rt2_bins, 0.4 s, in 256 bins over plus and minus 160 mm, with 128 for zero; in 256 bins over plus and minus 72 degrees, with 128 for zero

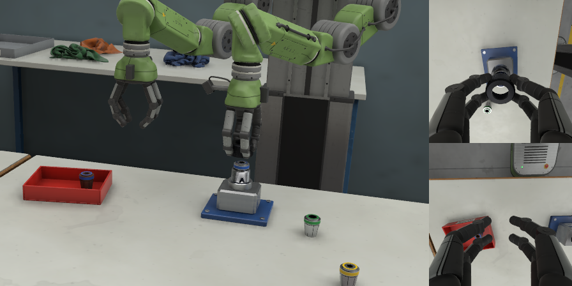R 443 -366 157, 0 0 -100, 0 100 0, 31, tips 18 -23 147, 18 24 147, -18 23 147, -18 -23 147. L 535 -102 147, 0 0 -100, -99 12 0, 29, tips 18 22 145, 18 -23 146, -18 -24 146, -18 24 146. Base. Camera 1787 73 544, -94 -18 -30, -20 98 5

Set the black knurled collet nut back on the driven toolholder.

0 128 129 129 128 128 128 193 128 128 128 128 128 128 128 128 128 128 128 128 128 129 128 128 128 128 226 128 128 128 128 129 128 128 128 128 128 127 128 128 128 128
